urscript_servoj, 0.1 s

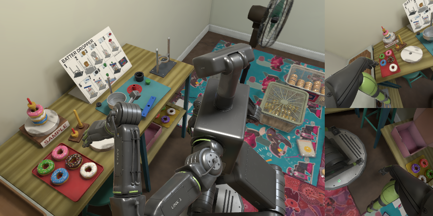R joints -39 14 18 115 31 -80 -27, 122 -322 544, -54 -4 -84, 79 30 -53, 96, tips 15 -12 123, 24 106 124, 7 106 125, -10 40 67, -21 39 61. L joints 124 66 -75 123 96 -101 58, 374 255 1116, 0 0 -100, -100 0 0, 96, tips 15 12 123, 21 -106 124, 4 -106 125, -13 -107 122, -28 -104 102. Torso joints 319. Base. Camera 46 632 1791, 22 -64 -74, -95 -31 -1
servoj([-0.6767, 0.2420, 0.3223, 2.0132, 0.5469, -1.3878, -0.4753]) # right
rq_move(0) # right
set_thumb([0.015, -0.012, 0.123]) # right
set_index([0.024, 0.106, 0.124]) # right
set_middle([0.007, 0.106, 0.125]) # right
set_ring([-0.010, 0.040, 0.067]) # right
set_little([-0.021, 0.039, 0.061]) # right
servoj([2.1725, 1.1508, -1.3135, 2.1489, 1.6704, -1.7608, 1.0061]) # left
rq_move(0) # left
set_thumb([0.015, 0.012, 0.123]) # left
set_index([0.021, -0.106, 0.124]) # left
set_middle([0.004, -0.106, 0.125]) # left
set_ring([-0.013, -0.107, 0.122]) # left
set_little([-0.028, -0.104, 0.102]) # left
set_torso([0.319])
set_base([0.000, 0.000, 0.0000])

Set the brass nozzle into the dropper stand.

servoj([-0.6775, 0.2425, 0.3237, 2.0115, 0.5494, -1.3855, -0.4773]) # right
set_index([0.024, 0.106, 0.125]) # right
set_little([-0.021, 0.039, 0.060]) # right
servoj([2.1738, 1.1472, -1.3134, 2.1494, 1.6710, -1.7622, 1.0097]) # left
set_base([0.000, -0.002, -0.0001])
